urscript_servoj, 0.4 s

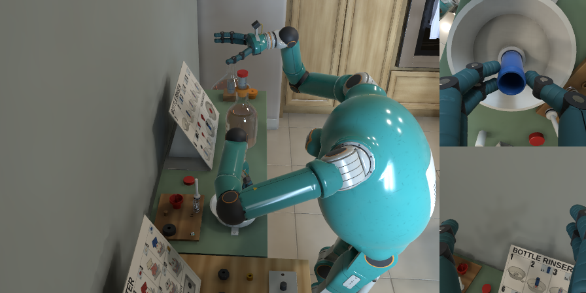R joints 67 49 2 130 52 -75 110, 522 -136 491, 83 55 -7, 55 -82 16, 126, tips 0 -75 146, 12 74 147, -12 74 147. L joints 77 53 -58 120 -100 97 124, 394 129 84, 0 0 -100, 72 69 0, 27, tips 0 22 146, 12 -22 146, -12 -21 147. Torso joints 454. Base. Camera -11 1469 1269, 27 -77 -57, -95 -32 -1
servoj([1.1638, 0.8477, 0.0419, 2.2641, 0.9129, -1.3099, 1.9157]) # right
rq_move(0) # right
set_thumb([0.000, -0.075, 0.146]) # right
set_index([0.012, 0.074, 0.147]) # right
set_middle([-0.012, 0.074, 0.147]) # right
servoj([1.3433, 0.9320, -1.0189, 2.0963, -1.7511, 1.6870, 2.1616]) # left
rq_move(201) # left
set_thumb([0.000, 0.022, 0.146]) # left
set_index([0.012, -0.022, 0.146]) # left
set_middle([-0.012, -0.021, 0.147]) # left
set_torso([0.454])
set_base([0.000, 0.000, 0.0000])

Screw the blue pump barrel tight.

servoj([1.1648, 0.8479, 0.0417, 2.2643, 0.9129, -1.3105, 1.9162]) # right
servoj([1.3859, 0.9519, -1.0716, 2.0970, -1.7323, 1.6424, 1.4797]) # left
rq_move(236) # left
set_thumb([0.000, 0.009, 0.142]) # left
set_index([0.012, -0.015, 0.144]) # left
set_middle([-0.012, -0.013, 0.144]) # left
